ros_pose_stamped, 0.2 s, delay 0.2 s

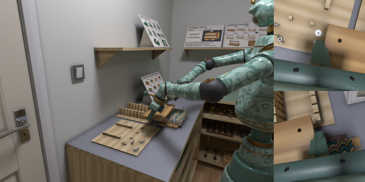R 599 -7 105, 61 -2 -79, 0 -100 3, 0. L 590 292 104, 43 4 -90, 5 -100 -2, 0. Base. Camera 217 1118 507, 47 -85 -25, -88 -48 0
right_pose: {position: {x: 0.5995, y: -0.0072, z: 0.1053}, orientation: {x: 0.947, y: 0.006, z: 0.320, w: 0.015}}
right_gripper: {position: 0.0000}
left_pose: {position: {x: 0.5900, y: 0.2920, z: 0.1037}, orientation: {x: -0.975, y: -0.020, z: -0.222, w: 0.017}}
left_gripper: {position: 0.0000}
base: {forward: 0.0000, left: 0.0000, turn_left: 0.000}

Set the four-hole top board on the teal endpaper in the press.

right_pose: {position: {x: 0.5963, y: 0.0050, z: 0.1081}, orientation: {x: 0.947, y: 0.013, z: 0.320, w: 0.000}}
left_pose: {position: {x: 0.5896, y: 0.2776, z: 0.1058}, orientation: {x: -0.975, y: -0.015, z: -0.223, w: 0.000}}
base: {forward: -0.0443, left: -0.0716, turn_left: -0.002}
